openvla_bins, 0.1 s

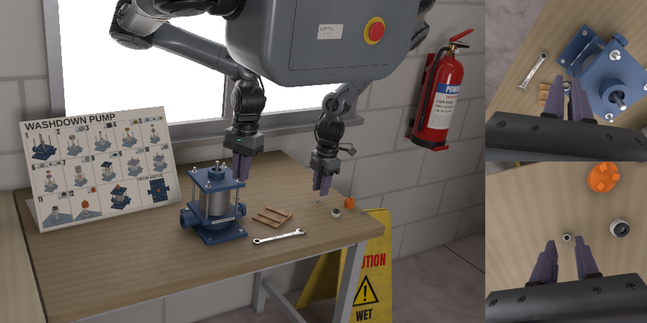R 251 89 1614, -8 90 42, 48 41 -78, 28. L -5 35 1324, -9 90 42, -82 -30 48, 12. Base. Camera 1570, 9 -90 -42

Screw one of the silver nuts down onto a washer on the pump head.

128 128 128 128 128 128 76 128 121 133 131 101 116 26 128 128 128
